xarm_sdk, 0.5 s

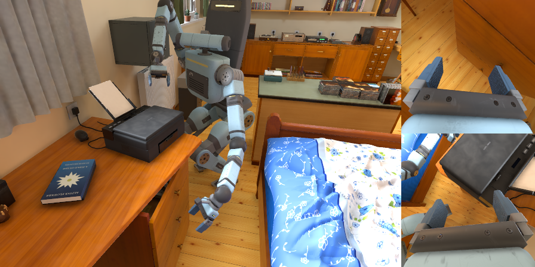R 461 124 674, 25 68 -69, 97 -23 12, 94. L 593 756 225, 71 -15 -69, -21 -98 0, 94. Camera 978 1384 1102, -47 -73 -50, -85 53 1
right.set_servo_cartesian([461.1, 124.4, 674.5, 170.3, -45.6, 83.5])
right.set_gripper_position(850)
left.set_servo_cartesian([593.0, 755.9, 225.0, -179.7, -46.7, -12.5])
left.set_gripper_position(850)

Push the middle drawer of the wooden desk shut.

finish()
